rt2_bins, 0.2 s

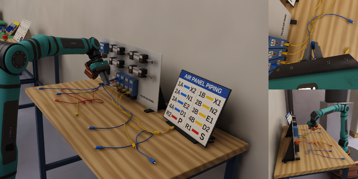R 620 326 160, 29 -46 -84, -84 -54 1, 12. Base. Camera 193 -1059 617, 38 87 -32, 92 -38 5

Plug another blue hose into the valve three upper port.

0 140 142 130 127 128 182 255 128 128 128
